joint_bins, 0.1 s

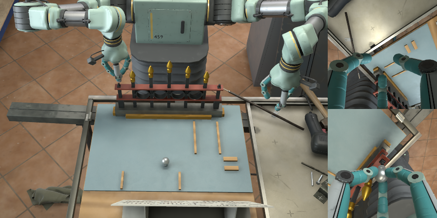R joints 119 45 -89 128 -99 115 35, 341 -178 244, 0 0 -100, -98 -20 0, 17, tips 0 -17 145, 11 7 144, -16 10 145. L joints 134 54 -118 93 -106 120 -8, 467 361 274, 0 0 -100, 100 -4 0, 46, tips 0 31 147, 27 -15 147, -27 -15 146. Torso joints 386. Base. Camera 1276 20 1186, -64 -2 -77, -4 100 0

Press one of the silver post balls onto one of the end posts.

127 128 128 130 126 127 130 4 128 128 128 128 129 129 128 128 128 128 128 128 128 128 128 128 83 128 128 128 128 128 128 128 128 128 128 128 128 128
